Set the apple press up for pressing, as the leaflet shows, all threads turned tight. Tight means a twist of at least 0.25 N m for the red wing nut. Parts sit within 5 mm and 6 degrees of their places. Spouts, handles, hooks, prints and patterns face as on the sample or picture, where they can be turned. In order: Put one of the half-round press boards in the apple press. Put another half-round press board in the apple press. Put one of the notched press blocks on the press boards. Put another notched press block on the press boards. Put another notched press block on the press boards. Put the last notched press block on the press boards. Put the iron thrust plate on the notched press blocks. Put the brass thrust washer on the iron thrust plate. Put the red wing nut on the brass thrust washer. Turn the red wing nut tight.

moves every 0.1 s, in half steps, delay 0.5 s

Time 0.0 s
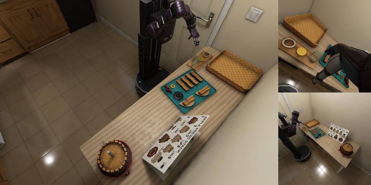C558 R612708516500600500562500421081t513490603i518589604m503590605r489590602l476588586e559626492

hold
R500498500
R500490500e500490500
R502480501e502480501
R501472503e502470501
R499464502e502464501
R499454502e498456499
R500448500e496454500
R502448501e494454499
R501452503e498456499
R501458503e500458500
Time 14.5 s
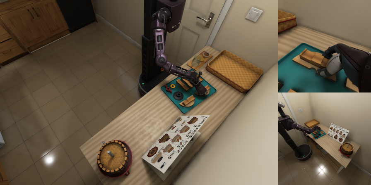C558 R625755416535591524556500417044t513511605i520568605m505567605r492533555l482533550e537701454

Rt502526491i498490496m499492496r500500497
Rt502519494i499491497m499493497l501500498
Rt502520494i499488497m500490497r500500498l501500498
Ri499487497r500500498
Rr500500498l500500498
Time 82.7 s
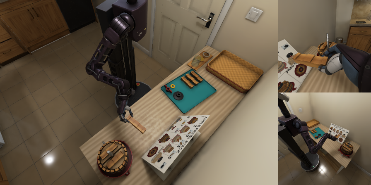C558 R477696333553570452433500426024t512522604i520559605m505559605r491536547l482535543e419677415

R421462420499506499500e486458471
R427474429499506499500e494468475
R442488442e498478479
R452496452497504500500e502484480
R452508452496504499500e505486480
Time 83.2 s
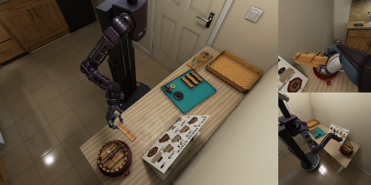C558 R462685318552569449430500428024t512522604i520559605m505559605r491536547l482535543e414667409

R446518446496506499500
R445544448499506499500
R453568453
R469582471499504501500
R485582486
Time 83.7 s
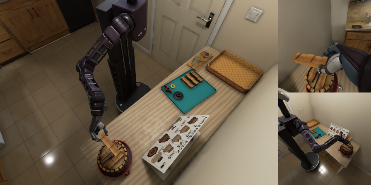C558 R446682301551567446428500431024t512522604i520559605m505559605r491536547l482535543e413661403

R497566497
R501544501500500500500
R502522504
hold
R503500503
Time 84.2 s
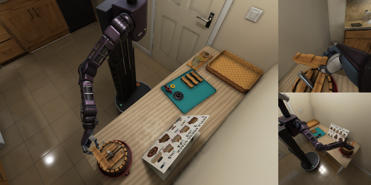C558 R435699291550566444425500433024t512522604i520559605m505559605r491536547l482535543e420663398

hold
R503498503
R506504505
R513514510499502499500
R520526514497502497500e513520507
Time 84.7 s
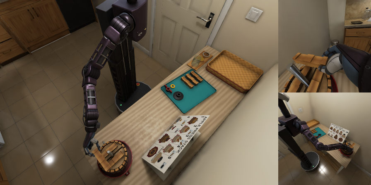C558 R435705291550566444425500433024t512522604i520559605m505559605r491536547l482535543e422665397

R523534516e516524509
R520534514499500499500
R512530508
R504522504
R502520504
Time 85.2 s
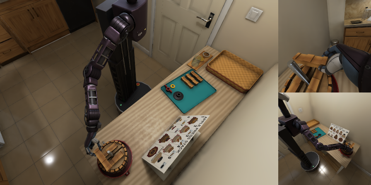C558 R438709292550565443425500434024t512522604i520559605m505559605r491536547l482535543e424668399

R503512503
hold
R501500501
hold
hold
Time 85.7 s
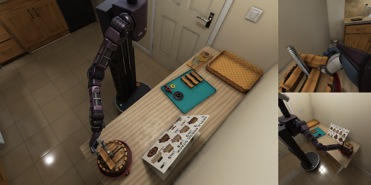C558 R439716293550565443425500434024t512522604i520559605m505559605r491536547l482535543e428673400

Rt502521493i499488497m500490497
Rt501507498i500496499m500496499
Rt500499500i500501500m500501500
Rt500497500i500503500m500503500
R503498503t500496500i500505500m500505500
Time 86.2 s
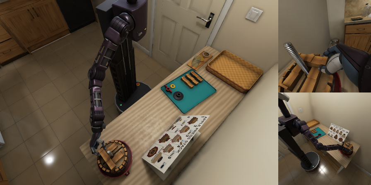C558 R439717293550565443425500434024t512522604i520559605m505559605r491536547l482535543e428673400

Rt500492500i500508500m500508500r500500503l500500501
Ri500504500m500505500r500499503l500499505
Rt501496500m500502500r500498506l500499504
Rr500499503l500499502
Rl501499503
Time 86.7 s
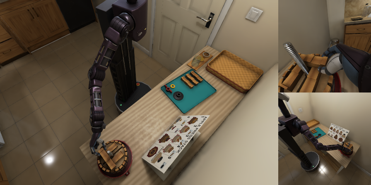C558 R439717293550565443425500434031t512519604i520562605m505562605r491536547l482535543e428673400

Rr500500502
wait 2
R501480501r500500502l500500501
R501456501
R501428501
R503408503
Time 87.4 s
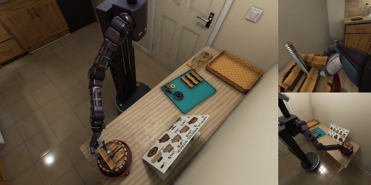C558 R440717293550565443425500434041t513512604i520566605m505566605r491534553l482533549e428673400

R503404503e462458497
R503410503
R504430501
R503452500
R503476500500500500500
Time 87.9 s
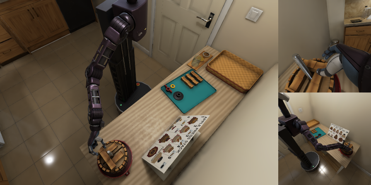C558 R439704293550565443425500434041t513512604i520566605m505566605r491534555l482533550e422669401

hold
hold
hold
B501503500
B503511500
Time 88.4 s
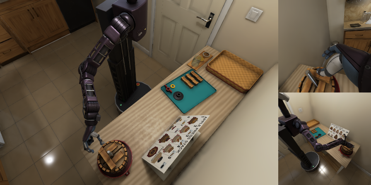C558 R440688293550565443425500434041t513512604i520566605m505566605r491534555l482533550e417662400

B505519500
R507494507 B507527500
B509535500
B510542500
B512547500
B513552499
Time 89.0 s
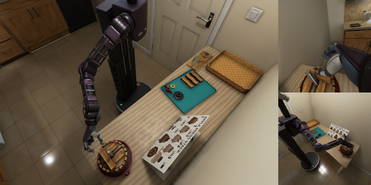C558 R441688295550565443425501434041t513512604i520566605m505566605r491534555l482533550e421662403

B514557499
B515562500
B517564500
B517567499
B517568499
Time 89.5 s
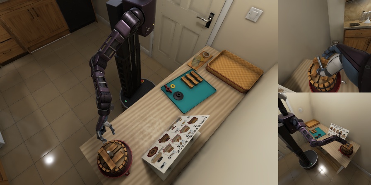C558 R458688311550565443425500434041t513512604i520566605m505566605r491534555l482533550e438662419

B517569500
B517567500
B517566499
B516563499
B515560500
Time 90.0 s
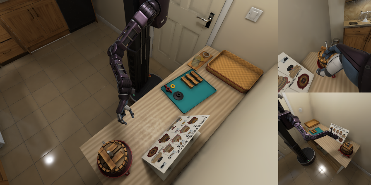C558 R485688334550565443424500434041t513512604i520566605m505566605r491534555l482533550e466662444

B514555500
B513550500
B511544500
B509538500
B508531499
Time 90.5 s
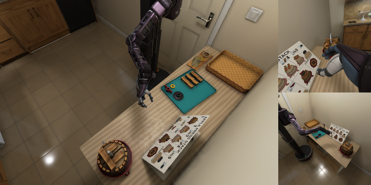C558 R513688359550565442424500435041t513512604i520566605m505566605r491534555l482533550e493662468

B506524499
B504516500
B502508500
hold
hold
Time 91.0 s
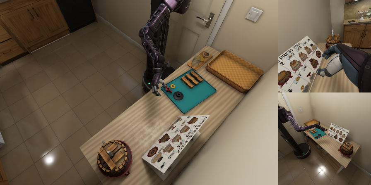C558 R532688376550565443424500435041t513512604i520566605m505566605r491534555l482533550e511662484

hold
hold
R507496507
R515498516
R524500530
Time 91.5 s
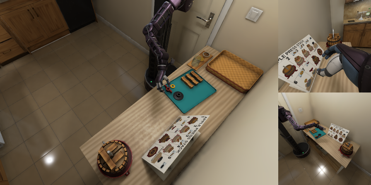C558 R536688380550565442424500435041t513512604i520566605m505566605r491534555l482533550e514662487

R537500551500502500500
R552502570501502501500e497534541
R570506590501502501500e500540547
R580514602501502501500e506546552
R583526605501504501500e518552555
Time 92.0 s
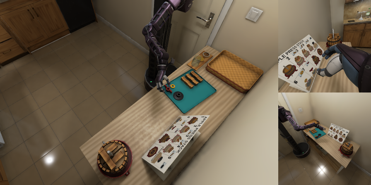C558 R537688382550565442424500435041t513512604i520566605m505566605r491534555l482533550e514664489

R580534602503504503500e526550551
R571542588e529546546
R558544570503502500500e527540539
R541544552503504500500e525530532
R531538537
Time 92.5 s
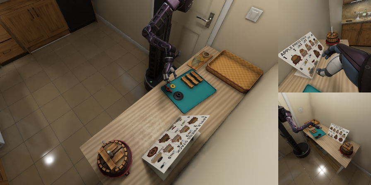C558 R553690403547566442422500437041t513512604i520566605m505566605r491534555l482533550e515676502

R530544536501502501500
R534554543503502503500
R542568555503504503500e533532544
R550580563e539532552
R549580565501504501500e542530555
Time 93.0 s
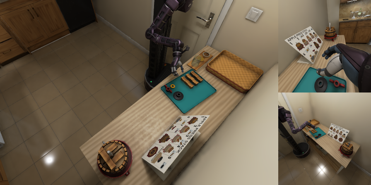C558 R567700422544567441420500440041t513512604i520566605m505566605r491534555l482533550e522685512

R545570558e540522548
R537556545501502501500
R530546536
R527548536501502501500
R530556541e526510525
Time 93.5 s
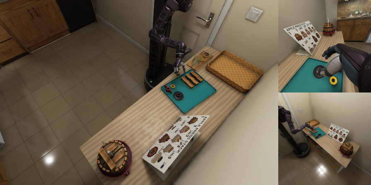C558 R577718435542569441418500442041t513512604i520566605m505566605r491534555l482533550e532694525

R534562543e516506509
R530562539503502500500e514504499
R518550525e516504501
R510536512e513504501
R506520505
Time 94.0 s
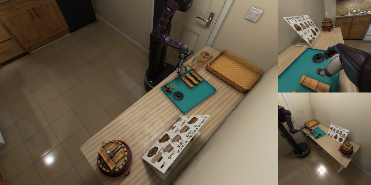C558 R586732447540570441417499444041t513512604i520566605m505566605r491534555l482533550e540697533

hold
hold
hold
R499518501
R499536501
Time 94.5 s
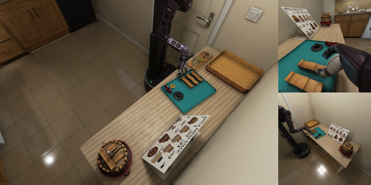C558 R591745453539571441417500445041t513512604i520566605m505566605r491534555l482533550e543698534

R500542500
R501540501
R501532501
R501524501
hold
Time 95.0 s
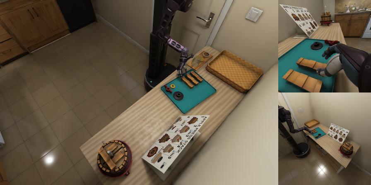C558 R591749454539571441417500445041t513512604i520566605m505566605r491534555l482533550e544698534

hold
hold
R501500501t500512500i500488500m501488500
hold
Rt500511500i500488500m500488500
